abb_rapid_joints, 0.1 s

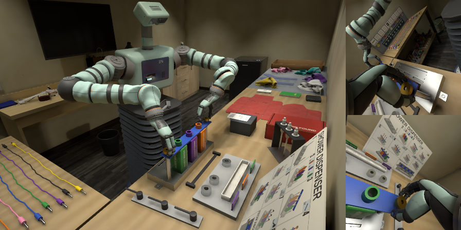R joints 63 73 -59 107 75 -82 91, 550 -303 156, -1 0 -100, 98 -21 -1, 34, tips 15 16 104, 21 62 105, 6 63 105. L joints 78 37 -65 88 121 -73 -18, 478 -13 156, 0 1 -100, 12 99 1, 33, tips 13 -16 104, 19 -63 105, 5 -61 105. Torso joints 255. Base. Camera 1030 -656 544, -71 58 -40, 65 76 -6
T_ROB_R: MoveAbsJ [63.2,73.2,-58.7,107.3,75.1,-81.5,90.9], vmax, fine, tool0;
T_ROB_R: g_MoveTo 33.9;
T_ROB_R: Set_thumb [14.8,16.1,104.2];
T_ROB_R: Set_index [21.2,62.3,105.0];
T_ROB_R: Set_middle [5.8,62.9,105.0];
T_ROB_L: MoveAbsJ [78.2,37.2,-64.6,87.7,120.8,-73.2,-17.5], vmax, fine, tool0;
T_ROB_L: g_MoveTo 33.0;
T_ROB_L: Set_thumb [13.3,-16.3,104.2];
T_ROB_L: Set_index [19.5,-62.5,105.0];
T_ROB_L: Set_middle [5.5,-61.4,104.7];
Set_torso [255.3];
Set_base [0.0,0.0,0.0];

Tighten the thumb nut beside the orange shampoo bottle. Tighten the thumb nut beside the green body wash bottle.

T_ROB_R: MoveAbsJ [59.3,76.7,-55.4,103.7,82.6,-61.9,52.0], vmax, fine, tool0;
T_ROB_R: g_MoveTo 35.8;
T_ROB_R: Set_thumb [13.4,15.0,104.1];
T_ROB_R: Set_index [20.2,63.3,105.0];
T_ROB_R: Set_middle [5.8,64.1,104.7];
T_ROB_L: MoveAbsJ [80.0,42.4,-70.0,99.1,99.1,-60.3,15.5], vmax, fine, tool0;
T_ROB_L: g_MoveTo 35.8;
T_ROB_L: Set_thumb [13.4,-15.0,103.8];
T_ROB_L: Set_index [19.4,-63.6,104.8];
T_ROB_L: Set_middle [5.5,-62.9,104.6];
Set_base [0.1,0.0,0.0];
